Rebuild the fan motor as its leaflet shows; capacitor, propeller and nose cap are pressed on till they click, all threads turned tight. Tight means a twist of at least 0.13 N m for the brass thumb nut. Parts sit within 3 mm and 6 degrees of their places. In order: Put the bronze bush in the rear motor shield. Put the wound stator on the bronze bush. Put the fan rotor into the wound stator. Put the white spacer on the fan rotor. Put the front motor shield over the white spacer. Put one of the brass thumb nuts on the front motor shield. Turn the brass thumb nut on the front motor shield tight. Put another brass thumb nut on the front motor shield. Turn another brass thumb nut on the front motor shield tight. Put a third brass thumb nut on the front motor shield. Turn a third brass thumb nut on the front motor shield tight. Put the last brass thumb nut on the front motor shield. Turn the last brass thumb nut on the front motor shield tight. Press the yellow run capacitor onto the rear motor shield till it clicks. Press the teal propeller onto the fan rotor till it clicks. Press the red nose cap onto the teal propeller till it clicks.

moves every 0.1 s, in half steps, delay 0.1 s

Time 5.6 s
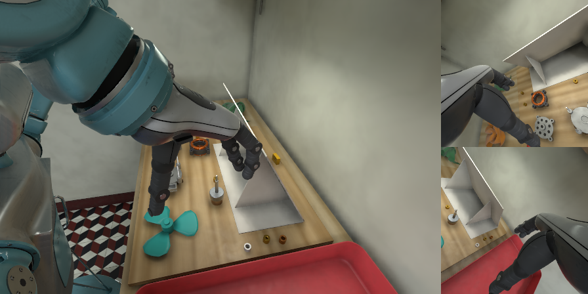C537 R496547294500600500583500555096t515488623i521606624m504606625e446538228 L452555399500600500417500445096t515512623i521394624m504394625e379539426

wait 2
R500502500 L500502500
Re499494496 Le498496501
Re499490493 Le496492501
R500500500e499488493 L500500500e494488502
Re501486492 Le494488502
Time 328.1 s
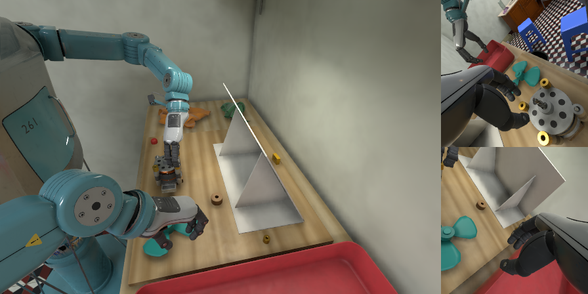C537 R484598307500600500585500553032t515523624i524570625m506570626e418539236 L467602376500600500494500600041t516481624i524425625m506425625e426543454

R599538538500522500500e579528561 L479472577500466500500m500496500e454462575
R601538537499522498500 L479490579500462503500e447474573
R599540538499520498500 L479498579498462501500e441482570
R599540538499520498500 L479498579500462500500
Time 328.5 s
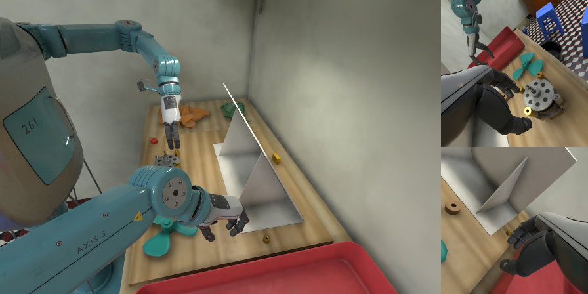C537 R505606315499600500592500539032t515523624i524570625m506570626e434546248 L463597392500600500468500595053t515487624i524420625m506419625e417535469

R599538538500522497500 L477498581500462500500
R597538535500522497500 L477498581501462502500
R580532528499516498500 L478498578501464502500
R559522522499512498500 L479498579500464500500
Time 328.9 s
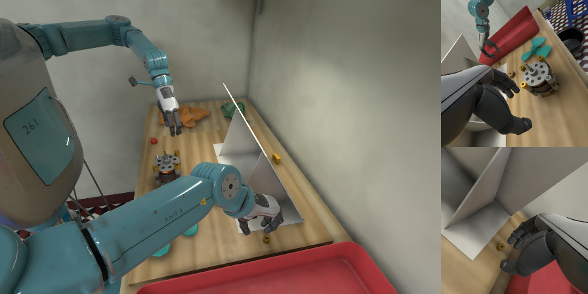C537 R525615323499600500597501525032t515523624i524570625m506570626e447552267 L458596409500600500443500582053t515487624i524420625m506419625e402533482

R532512512500508497500 L477498581500462500500e427496538
R511504504 L477498581501462502500e428492533
Re502494499 L478496578501462502500
L479498579500462500500
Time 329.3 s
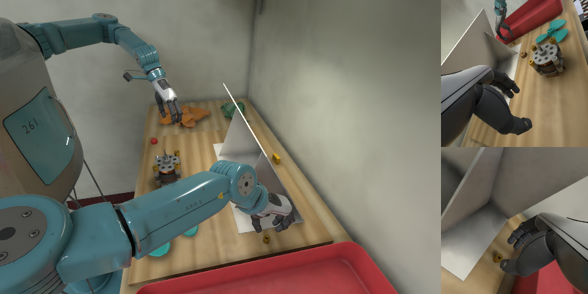C537 R531617325500600500598500520032t515523624i524570625m506570626e451554276 L453596426500600500422500563053t515487624i524420625m506419625e387532491

L480498581500462500500
L477500581501464502500
L479498579501464502500
L481498575500464500500
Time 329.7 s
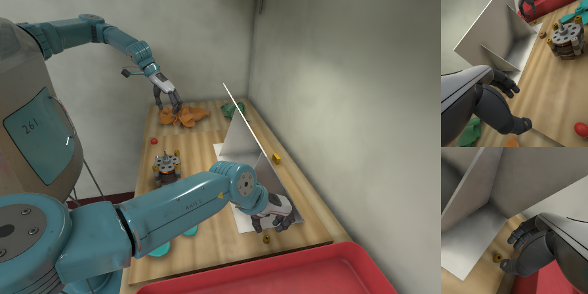C537 R531617325500600500598500521032t515523624i524570625m506570626e451553276 L449595444500600500408500539053t515487624i524420625m506419625e371533495

L483498563500470500500
L487498546500478500500
L494500524500488500500
L499500508
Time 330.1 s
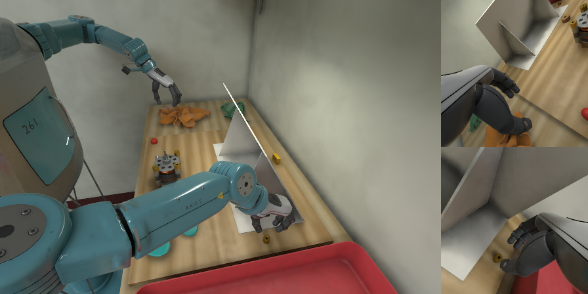C537 R531617325500600500598500521032t515523624i524570625m506570626e451553276 L445595456500600499402500520053t515487624i524420625m506419625e360534496

hold
hold
R503516500
R504532502
R501542502
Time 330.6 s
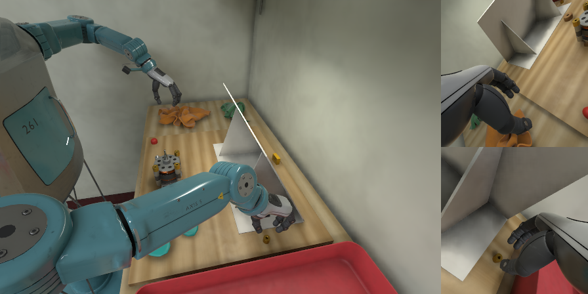C537 R531618325500600500598500521032t515523624i524570625m506570626e451554277 L445595456500600500402500519053t515487624i524420625m506419625e359534496

R501540502
R500536500
R500530500
R500518500
